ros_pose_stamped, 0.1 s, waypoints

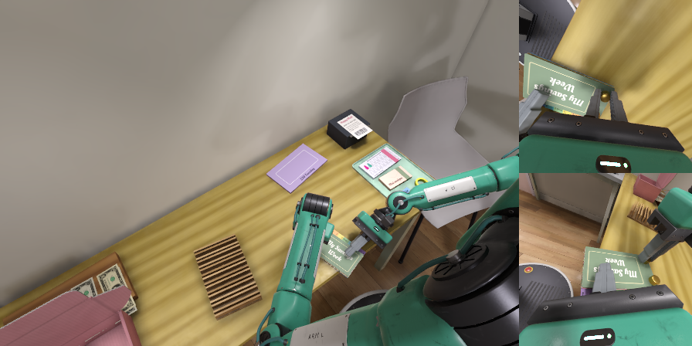R 338 63 29, 1 87 -49, 87 24 43, 0. L 434 134 30, 1 -1 -100, 90 44 0, 18. Base. Camera 134 478 983, 52 -31 -80, -59 -81 -6
right_pose: {position: {x: 0.3377, y: 0.0628, z: 0.0286}, orientation: {x: -0.435, y: -0.746, z: -0.437, w: 0.250}}
right_gripper: {position: 0.0000}
left_pose: {position: {x: 0.4340, y: 0.1341, z: 0.0304}, orientation: {x: 0.530, y: 0.848, z: -0.001, w: 0.006}}
left_gripper: {position: 0.0180}
base: {forward: 0.0000, left: 0.0000, turn_left: 0.000}

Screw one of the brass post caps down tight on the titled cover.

right_pose: {position: {x: 0.3375, y: 0.0618, z: 0.0262}, orientation: {x: -0.435, y: -0.748, z: -0.435, w: 0.249}}
left_pose: {position: {x: 0.4317, y: 0.1319, z: 0.0278}, orientation: {x: 0.641, y: 0.768, z: -0.001, w: 0.006}}
left_gripper: {position: 0.0000}
base: {forward: -0.0003, left: -0.0004, turn_left: 0.000}
